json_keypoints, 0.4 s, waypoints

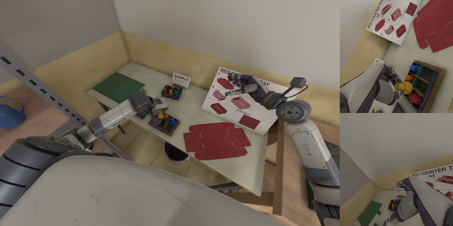R 572 -81 346, 3 96 -29, 100 -1 8, 96, tips 15 -12 123, 21 106 124, 4 106 125, -13 107 122, -28 104 102. L 475 219 125, 17 21 -96, -80 59 -1, 16, tips 15 -30 124, 24 -60 125, 6 -62 125, -10 -43 56, -22 -42 51. Base. Camera 118 25 673, 54 20 -81, 35 -94 0
{"right": {"points": [568.8, -195.8, 379.8, 514.4, -80.5, 340.9, 630.1, -81.2, 350.3], "thumb": [14.9, -12.0, 123.1], "index": [21.1, 105.6, 124.2], "middle": [3.9, 106.3, 125.3], "ring": [-12.6, 106.7, 121.6], "little": [-28.1, 104.3, 102.2]}, "left": {"points": [455.2, 193.8, 240.4, 460.4, 230.3, 124.8, 489.6, 208.7, 125.0], "thumb": [15.2, -29.8, 124.1], "index": [24.0, -60.4, 125.3], "middle": [6.1, -61.9, 125.0], "ring": [-10.0, -42.9, 55.8], "little": [-21.8, -41.6, 50.9]}, "base": [0.0, 0.0, 0.000]}

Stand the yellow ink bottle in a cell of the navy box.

{"right": {"points": [568.8, -195.7, 380.0, 514.5, -80.4, 341.0, 630.1, -81.1, 350.5]}, "left": {"points": [430.9, 176.3, 227.1, 443.6, 207.0, 111.3, 460.4, 193.4, 111.6], "thumb": [16.2, -43.3, 120.2], "index": [22.5, -52.8, 122.6], "middle": [6.0, -56.5, 122.8], "ring": [-10.3, -42.5, 55.9], "little": [-21.3, -41.4, 51.2]}, "base": [0.0, 0.2, 0.000]}
